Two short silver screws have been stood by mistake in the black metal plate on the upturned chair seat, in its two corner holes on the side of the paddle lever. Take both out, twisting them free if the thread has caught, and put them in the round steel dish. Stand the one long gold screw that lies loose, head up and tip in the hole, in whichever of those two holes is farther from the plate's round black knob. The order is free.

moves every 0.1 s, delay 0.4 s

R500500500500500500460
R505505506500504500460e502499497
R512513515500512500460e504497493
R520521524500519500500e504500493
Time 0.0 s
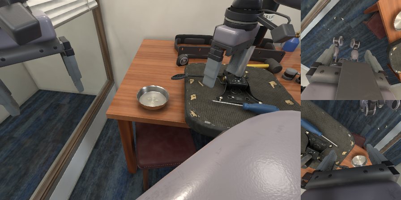C542 R552555337500600501420500440094e616518308 L460543303500600501581500559094e419500245

R525526531500523499500e505502494
R527529534500526499460e502500497
R528531534500528499472
R527534532500528500500
R525537529500527500500
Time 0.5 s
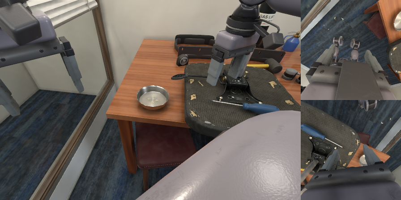C542 R559562345500600500409500458059e618518306 L460543303500600501581500559094e419500245

R520537523500524499500
R513536516500520499500
R507530509501513500500
R503522504501505500500
R501513501
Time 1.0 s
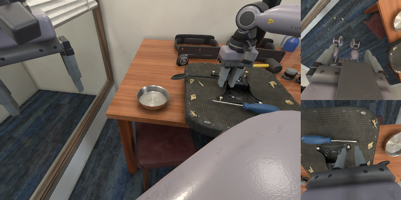C542 R573579363500600499400500508026e618520307 L460543303500600501581500559094e419500245

hold
hold
hold
hold
R500501500
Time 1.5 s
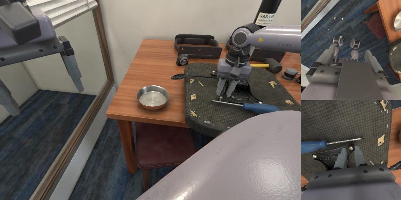C542 R576592366500600500403500524026e617524309 L460543303500600501581500559094e419500245

R500507501
R501514502
R501515502
R500512501
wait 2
R500500500500500500474
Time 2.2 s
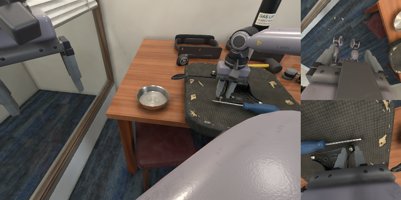C542 R576595367500600500403500524026e617526310 L460543303500600501581500559094e419500245

hold
hold
hold
hold
hold
hold
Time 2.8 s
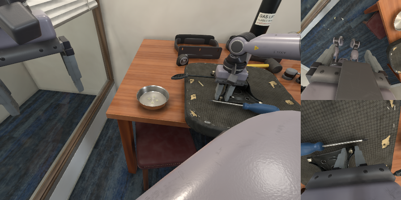C542 R576598367500600500403500523024e616527310 L460543303500600501581500559094e419500245

hold
R500499500500494500500
R500498500500487500500
R500497500500484500500
R500496500500485500500
R500496500500490500500
hold
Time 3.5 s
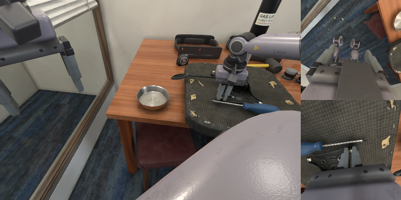C542 R576598367500600500402500517012e616527310 L460543303500600501581500559094e419500245

hold
hold
R500500500
hold
R500499500
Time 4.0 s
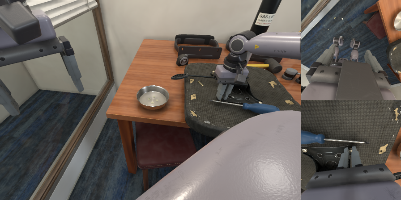C542 R576597367500600500400500499011e616527310 L460543303500600501581500559094e419500245

R500495500
R499491500
R492488503500503501500
R483487506501506503500
R470492509502513506500
R459496512503520509500
R453499515504523510500
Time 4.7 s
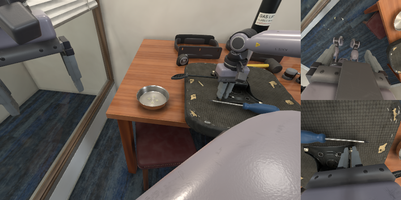C542 R576594367500600500400500500011e616527311 L460543303500600501581500559094e419500245

R450500516505523509500
R448501515506523509500
R448501515506523509500
R449501516507523508500
R450503515508523507500
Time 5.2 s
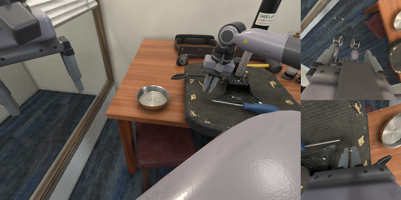C542 R559590373488599506404487526011e612543316 L460543303500600501581500559094e419500245

R452508514509523507500
R455514513510522506500
R462518511509520505500
R472519508508516503500
R483518505505510502500
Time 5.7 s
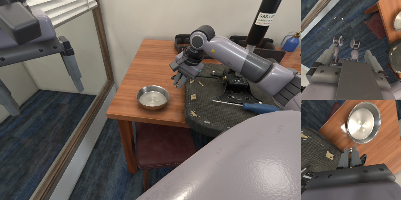C542 R531591381479595524427468561011e596560324 L460543303500600501581500559094e419500245

R492516502
R498510501
hold
hold
hold
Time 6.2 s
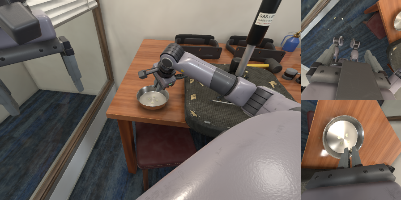C542 R512601387483588544453453575011e581571327 L460543303500600501581500559094e419500245

R500510500499499500500e499506497
R500520499
R500521499
R501516500500500500513
R500508500
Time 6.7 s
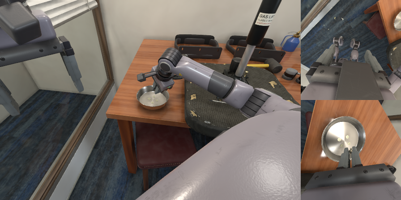C542 R512604387482588543452454575011e581572326 L460543303500600501581500559094e419500245

R500503500
hold
hold
hold
hold
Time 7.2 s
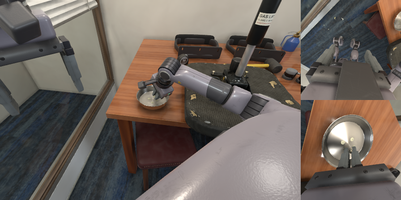C542 R512611387482588543452454575016e581574325 L460543303500600501581500559094e419500245

hold
hold
hold
hold
hold
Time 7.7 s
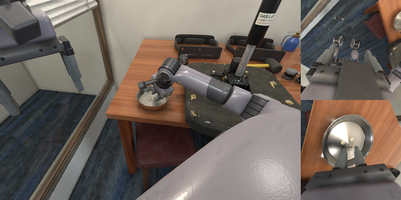C542 R512611387482588543452454575024e581574325 L460543303500600501581500559094e419500245

hold
hold
hold
hold
R500484500
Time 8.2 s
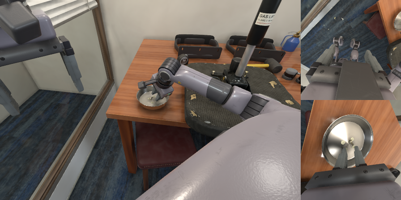C542 R512611387482588543452454575024e582574325 L460543303500600501581500559094e419500245

R501468501500501500500
R507462504498510501500
R513464506495520502500
R517466507493529504500
R519467508493535506500
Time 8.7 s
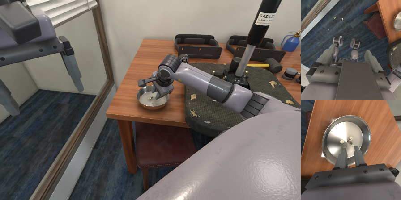C542 R512604387482588543453454575024e581572326 L460543303500600501581500559094e419500245

R522469509494537507500e495481510
R524472511495538508500e502475510
R528477512496538509500e508476507
R531484513497538509500e508484503
R534491515499538510500
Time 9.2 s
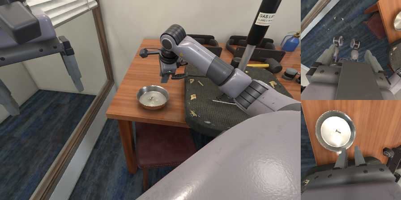C542 R522586391496592539504462592024e577565331 L460543303500600501581500559094e419500245

R536497515501538510500
R538500515502538509500
R538500516504538509500e514494497
R539500517506538508500e515493496
R539500516507538507500
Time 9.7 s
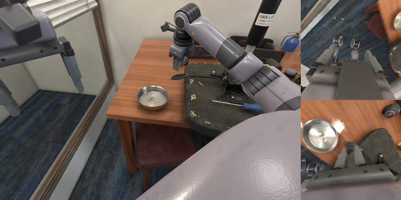C542 R540578398504594534570473566024e582558332 L460543303500600501581500559094e419501245

R538502516508538506500
R537503516509538505500
R536505515510538504500e504497499
R536508515510537503500e501498500
R534512514511537501500e497497503
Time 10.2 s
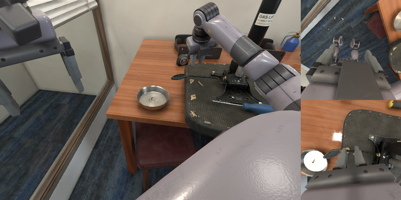C542 R559578406513592537598483507024e587556331 L460543303500600501581500559094e419501245

R530516513510536499500e493495504
R525516510509530498500e491495506
R518515507507522498500e490498506
R510515505504512498500e494498503
R505515502
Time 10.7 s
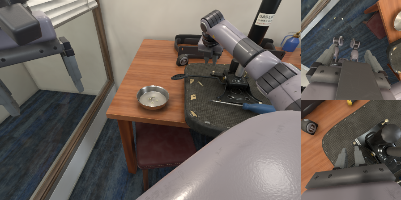C542 R578583414534587537579495439024e588555331 L460543303500600501581500559094e419501245

R502509500
hold
hold
hold
hold
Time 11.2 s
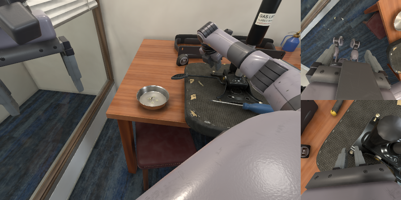C542 R586591417546583532559499419024e585553333 L460543303500600501581500559094e419500245

R502506502
R503512504
R502513503
R500510501
R500506500
hold
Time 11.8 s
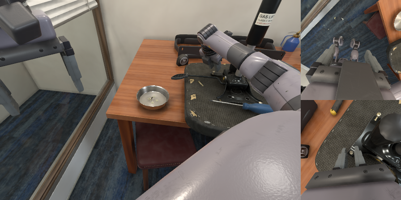C542 R586594418545583533559500419024e584554333 L460543303500600501581500559094e419500245

hold
R499499499500500500476
hold
R500500500
hold
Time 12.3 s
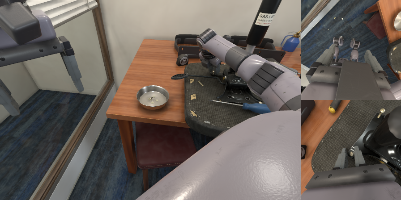C542 R586596419545583533559500419024e584555333 L460543303500600501581500559094e419500245

hold
hold
hold
hold
R499499502500493501500
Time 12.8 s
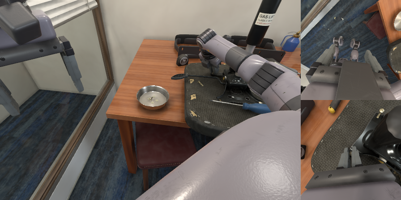C542 R586596418546583532559499419012e584555333 L460543303500600501581500559094e419500245

R499498502500486501500
R499497502501483501500
R499496503501484501500
R499496502501490500500
hold
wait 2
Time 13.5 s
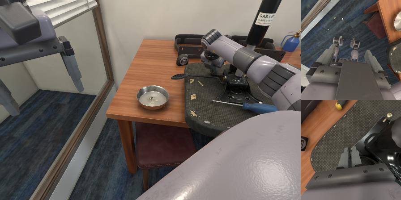C542 R586596419537583542575500434012e591554329 L460543303500600501581500559094e419500245

R500495500
R499490500
R495482498499499501500
R488476496498496502500
R478471492496491503500
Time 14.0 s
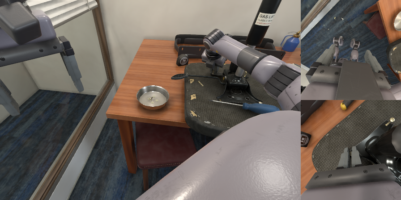C542 R586595419536583543577500436011e592554329 L460543303500600501581500559094e419500245

R469469489494485504500
R462471486492482505500
R457477484492482505500
R453486483492482504500
R450493482491482503500
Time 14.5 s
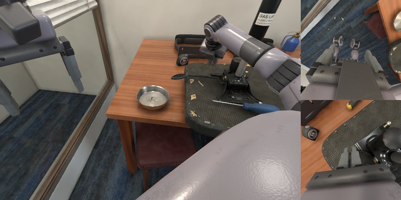C542 R577581415526587543585500447011e593550330 L460543303500600501581500559094e419500245

R450497481491483502500
R450499481491483502500
R450500481491483502500
R450501481491483501500
R450503480491483500500
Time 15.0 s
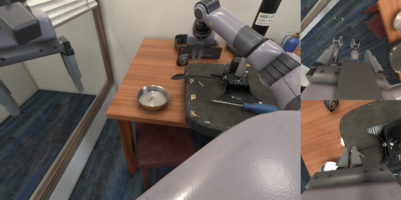C542 R554574407509593535597500476011e588549332 L460543303500600501581500559094e419500245

R451507481491482500500
R455517482491482500500
R460528484491482499500
R466537486491482498500
R471540488492483497500
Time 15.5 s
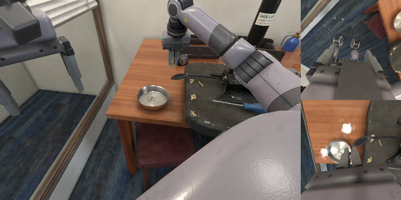C542 R524576395498598518599500512011e570550338 L460543303500600501581500559094e419500245

R476537490493485498500
R481531492495487498500
R488524495497492499500
R494518497
R498510499
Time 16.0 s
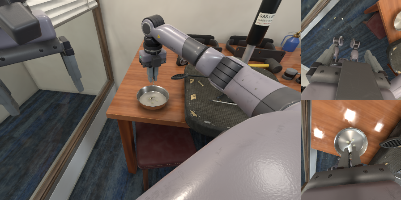C542 R506594388499600502590500543011e555554337 L460543303500600501581500559094e419500245

hold
hold
hold
hold
R500510500
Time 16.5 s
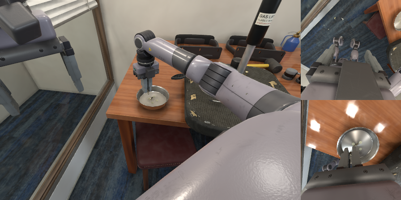C542 R502602387500600499587501549011e552557337 L460543303500600501581500559094e419500245

R500520500501501500500
R500522500
R501516500501500500513
R500508500
hold
R500500500
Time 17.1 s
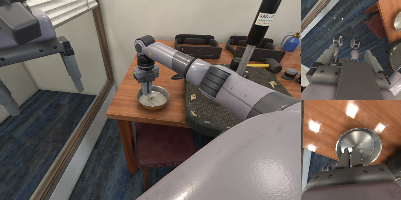C542 R502608387500600500587500549011e552559336 L460543303500600501581500559094e419500245

hold
hold
hold
hold
R500486500500500500494
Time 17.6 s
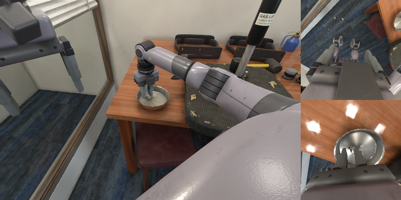C542 R502611387500600501587500549024e552560336 L460543303500600501581500559094e419500245

R502471501
R509460502
R517458502500501500500e512488504
R526459503499502500500
R534464504499502499500
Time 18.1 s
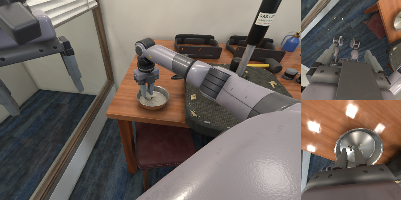C542 R503605387500600500587500549018e553558336 L460543303500600501581500559094e419500245

R542474505500502499500e535483501
R547485505500502500500e541483499
R550494505499502500500e541489494
R551498505499502500500
R551501505500502500500
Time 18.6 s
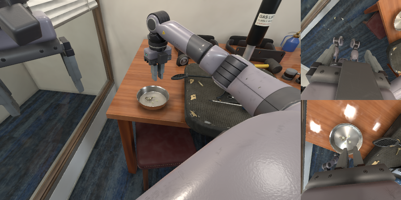C542 R516586388500600500588499547018e560553338 L460543303500600501581500559094e419501245

R551504505500502500500
R549509504500502500500
R545515504500502500500
R536519503
R527521503499501500500
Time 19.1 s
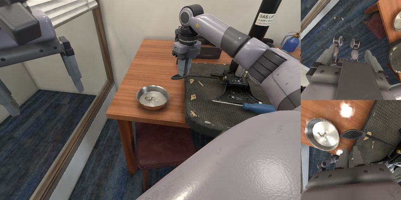C542 R543584391500600500590500543018e582547335 L460543303500600501581500559094e419500245

R516520502
R507516500
R502509499
hold
hold
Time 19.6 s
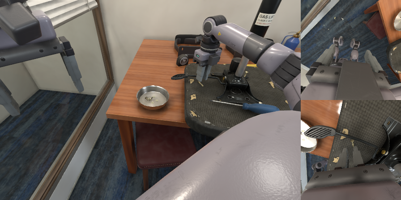C542 R563593393500600499591500541018e594547330 L460543303500600501581500559094e419500245

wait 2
R500500501501499500500
R500502501501497500500
R501504501
R501504501500499500500
R500504500
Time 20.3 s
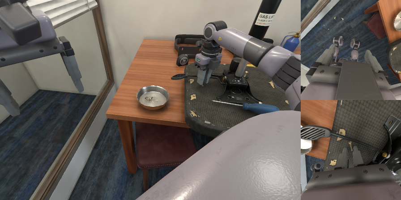C542 R564596392500600499591500541018e595548329 L460543303500600501581500559094e419500245

R500505500
R500506500
R500506500
R500505500
R500505500
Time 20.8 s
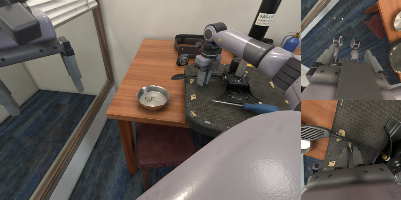C542 R564598393500600500590500543018e595549329 L460543303500600501581500559094e419500245

R500506500
R500500500
hold
hold
hold
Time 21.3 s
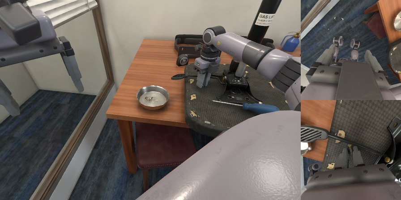C542 R564600393500600500590500543018e595549329 L460543303500600501581500559094e419500245

hold
hold
hold
R501500500500500500482
hold
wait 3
